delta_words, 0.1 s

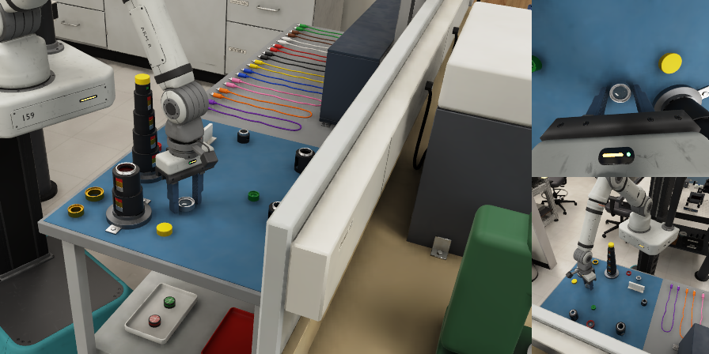R -121 717 1052, 0 100 0, -74 0 -67, 46. Base. Camera 732, 3 52 85, 100 -6 0

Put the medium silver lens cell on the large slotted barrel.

R right 0 close 20 B500500500
